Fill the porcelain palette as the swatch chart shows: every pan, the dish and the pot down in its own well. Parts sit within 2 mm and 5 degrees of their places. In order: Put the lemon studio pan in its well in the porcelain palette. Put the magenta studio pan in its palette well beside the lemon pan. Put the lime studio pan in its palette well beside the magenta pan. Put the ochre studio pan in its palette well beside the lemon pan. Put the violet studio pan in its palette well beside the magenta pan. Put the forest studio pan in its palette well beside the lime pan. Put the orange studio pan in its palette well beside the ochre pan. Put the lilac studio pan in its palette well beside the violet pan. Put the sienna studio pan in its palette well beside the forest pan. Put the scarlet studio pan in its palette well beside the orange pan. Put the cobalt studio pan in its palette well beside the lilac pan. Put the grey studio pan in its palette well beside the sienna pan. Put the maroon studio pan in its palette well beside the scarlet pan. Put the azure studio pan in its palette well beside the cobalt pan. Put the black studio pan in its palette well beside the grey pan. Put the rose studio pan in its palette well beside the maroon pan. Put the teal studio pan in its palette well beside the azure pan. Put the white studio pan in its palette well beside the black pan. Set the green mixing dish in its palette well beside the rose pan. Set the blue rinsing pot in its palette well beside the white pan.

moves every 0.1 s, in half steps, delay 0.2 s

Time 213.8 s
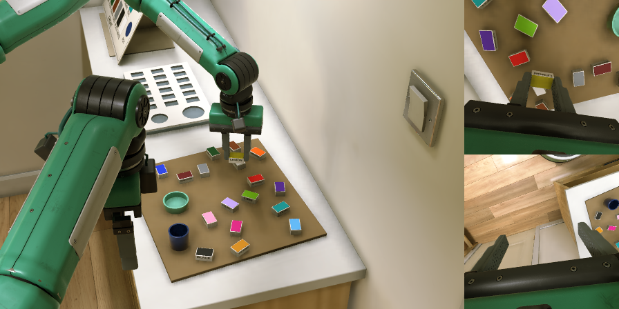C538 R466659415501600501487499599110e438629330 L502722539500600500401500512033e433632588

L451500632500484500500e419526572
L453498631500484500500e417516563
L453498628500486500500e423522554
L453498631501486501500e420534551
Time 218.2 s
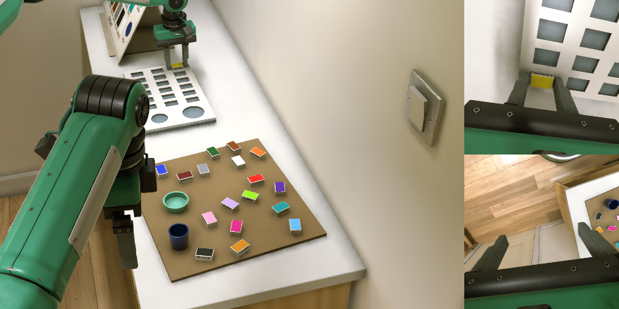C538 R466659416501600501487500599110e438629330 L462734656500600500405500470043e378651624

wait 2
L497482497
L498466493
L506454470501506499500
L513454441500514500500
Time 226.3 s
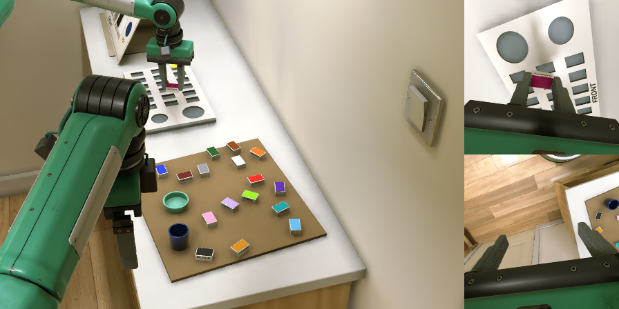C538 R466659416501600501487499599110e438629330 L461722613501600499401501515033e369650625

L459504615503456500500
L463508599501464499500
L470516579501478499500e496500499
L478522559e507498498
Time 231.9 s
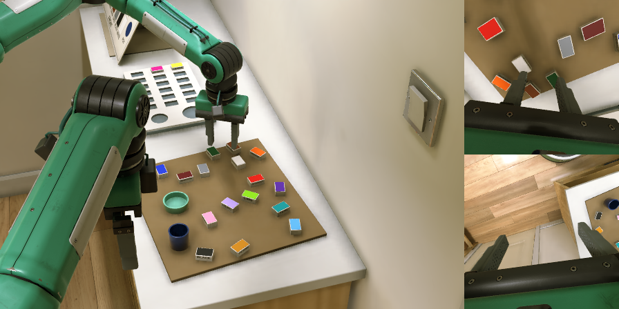C538 R466659416501600501487500599110e438628330 L497724547500600500404500528045e424642600

L542506408500514500500e562514424
L533512427499508499500e547516437
L523518445e535516451
L513522471
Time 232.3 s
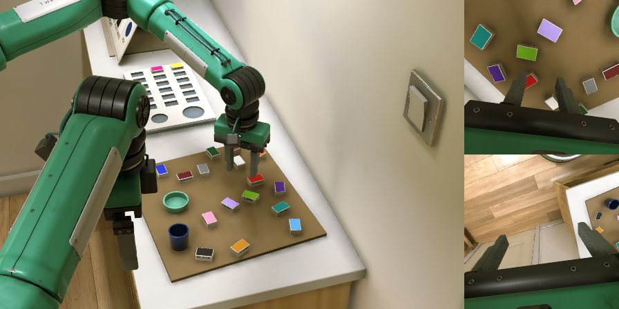C538 R466659415501600501487499599110e438629330 L507725524500600500408500540045e439643584

L505520488
L499514499
hold
hold
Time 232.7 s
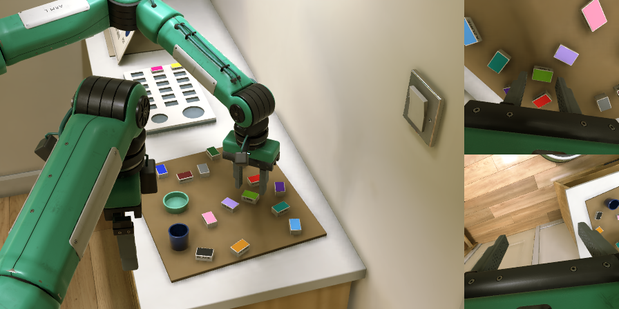C538 R466659415501600501487499599110e438629330 L511729516500600500409500541045e444646577

hold
hold
L499498504
hold
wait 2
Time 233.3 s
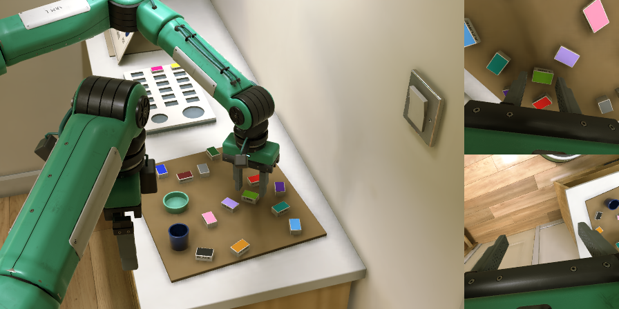C538 R466659415501600501487499599110e438629330 L511730516501600500409501541045e444646577

L497506503500502500500
L496514504
L496520504501502499500
L497518503
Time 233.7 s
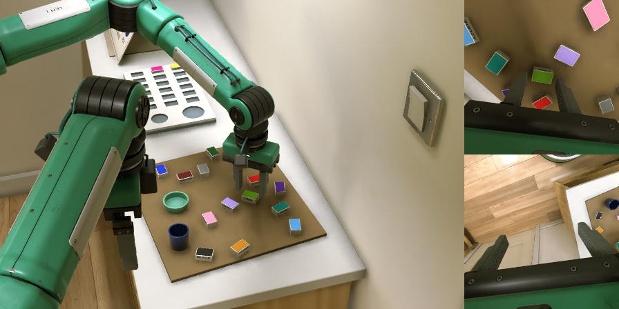C538 R466659415501600501487499599110e438629330 L510731517501600500409501542045e444647577

L497514500500500500500
L497508500
L499504501
L499500501
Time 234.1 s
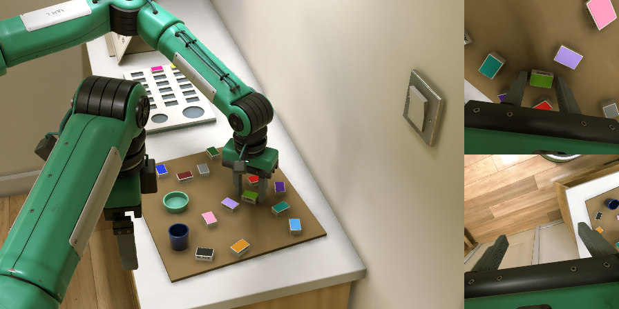C538 R466659415501600501487499599110e438629330 L510735517501600500409501542045e444649577

hold
L497498500500500500480
hold
hold
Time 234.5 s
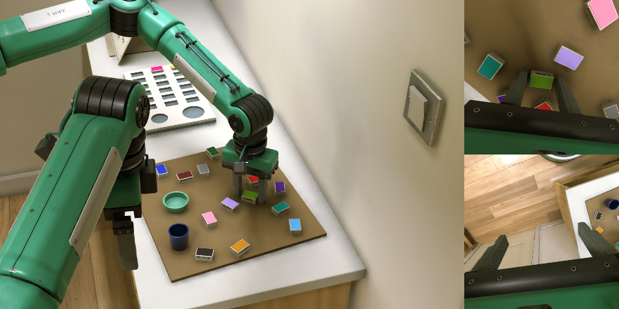C538 R466659415501600501487499599110e438629330 L510735517501600500409501542045e444649577

L499498501
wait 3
L499482499
L497466503
L488448519
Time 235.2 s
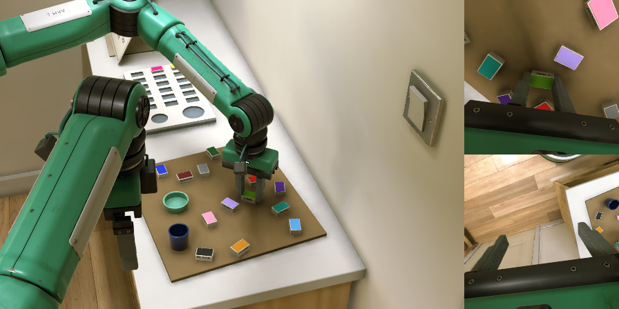C538 R466659415501600501487499599110e438629330 L510735517501600500409501542033e444649577

L473442541500496500500e472464536
L456450571500490500500e451464561
L441468598500484500500e434478580
L431484616499480501500e417490592
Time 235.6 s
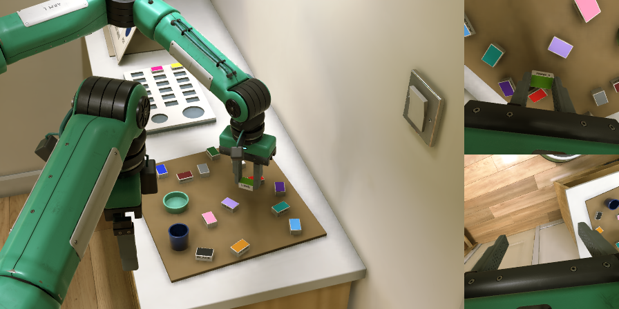C538 R466659415501600501487499599110e438629330 L508726521501600500409501541033e441644582

L427494620499480501500e414500587
L427498620501480501500e410504580
L428498619501480501500e405506573
L427500617500480500500e401510566
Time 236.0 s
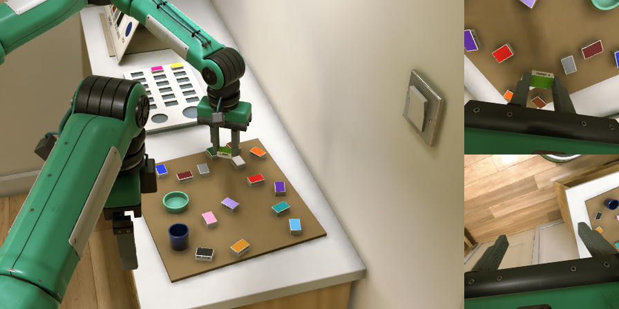C538 R466659416501600501487499599110e438629330 L493722547501600499404501527033e419641605

L428498619500480500500e393512562
L427498620501478501500e393516554
L428498619501480501500e397518544
L428500616499480501500e395520537
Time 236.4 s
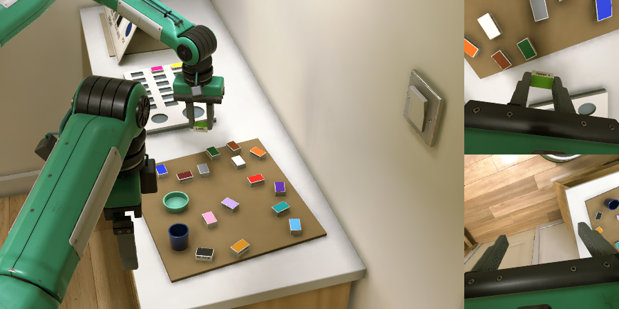C538 R466659416501600501487499599110e438629330 L479722572502600500401502513033e396643618

L428498616500480500500
L428498619501480501500
L428498619501480501500
L428500616500478500500
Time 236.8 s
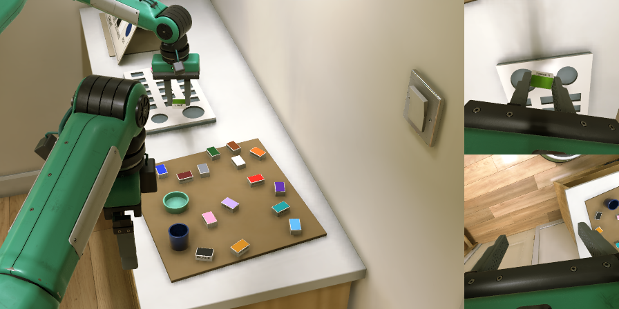C538 R466659416501600501487499599110e438629330 L466722593501600499400501500033e378647624

L428500616500480500500
L427498617501480501500
L432500612501480501500
L437504603501482501500
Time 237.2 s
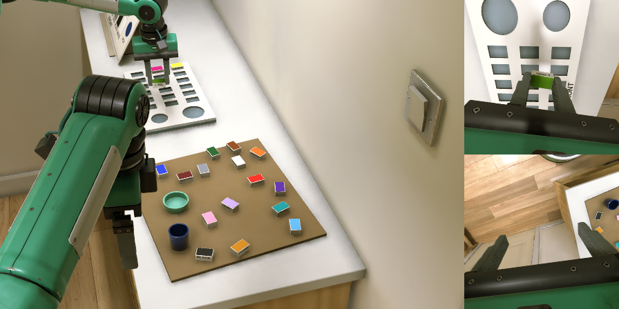C538 R466659416501600501487499599110e438629330 L451722619501600499401501485033e358654626

L444510590500486500500
L455518570500490500500
L467524551
L483526528503500500500
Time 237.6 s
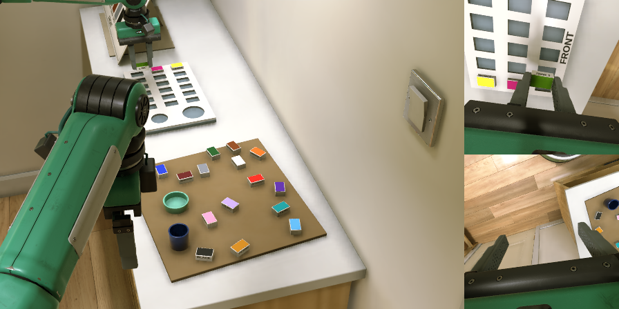C538 R466659416501600501487500599110e438629330 L438723641501600499404501472033e346657625

L493522507
L499512499
hold
hold
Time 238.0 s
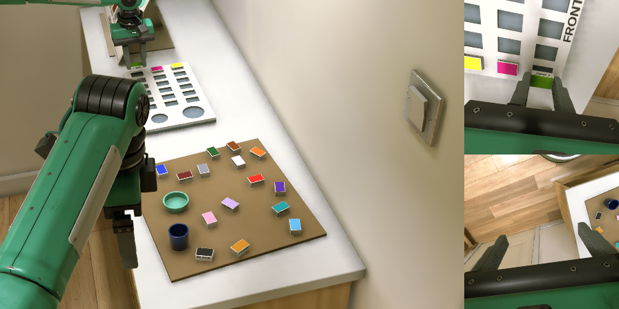C538 R466659416501600501487500599110e438629330 L434729648501600500404501471033e344658625

hold
hold
hold
L501496496
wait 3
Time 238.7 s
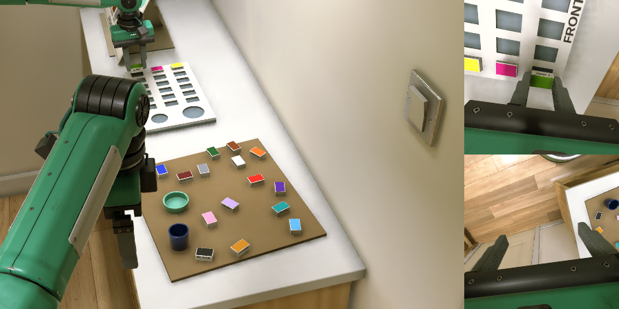C538 R466659416501600501487500599110e438629330 L434730648501600500404501471033e344658625

L497502497
L497508497
L497510497
L499508499
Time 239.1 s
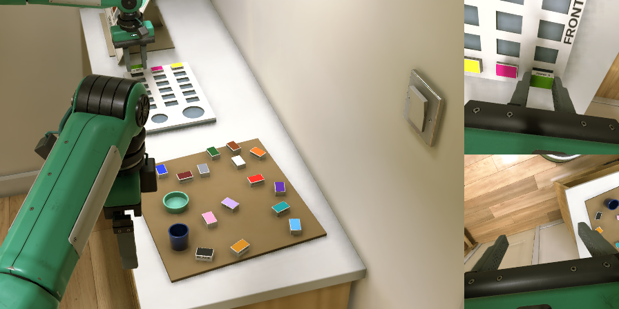C538 R466659416501600501487500599110e438629330 L434730647501600500404501471033e344658625

L499506499
L499506499
L499506499
L499506499
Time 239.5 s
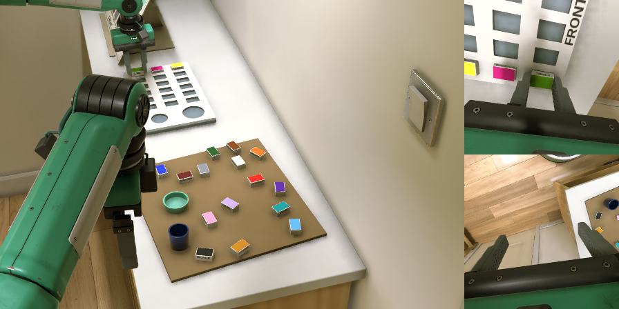C538 R466659416501600501487500599110e438629330 L434732647501600500404501471033e344658625

L499504499
hold
hold
hold
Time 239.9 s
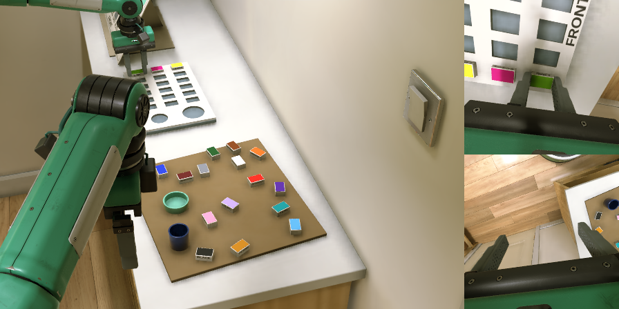C538 R466659416501600501487500599110e438629330 L434734648501600500404501471033e345658625

L498498496500500500510
L498498496500500500509
L499498499
hold
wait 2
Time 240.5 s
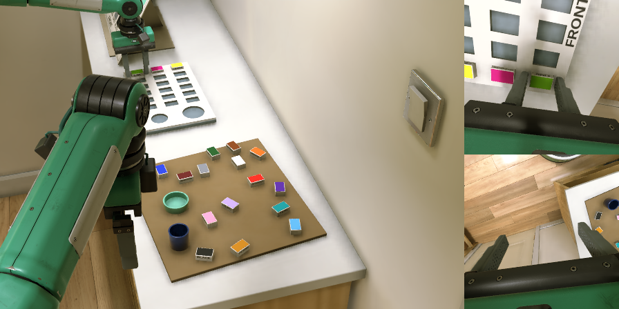C538 R466659416501600501487500599110e438629330 L434734647501600500404501471042e345658625

L499482499
L501466493
L510456471500506500500
L521454445500514500500
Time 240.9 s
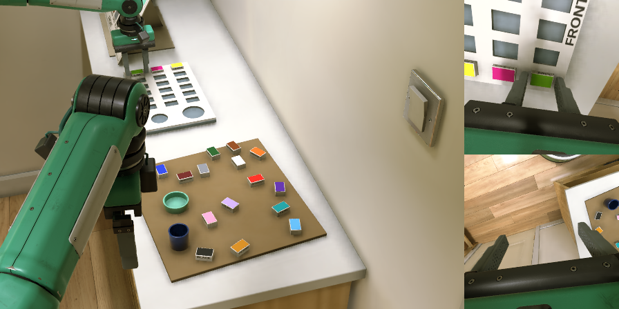C538 R466659416501600500487500599110e438629330 L434732648501600500404501471042e345658625

L536464414500532500500
L548476389500550500500
L552488376501558501500
L553494372500562500503
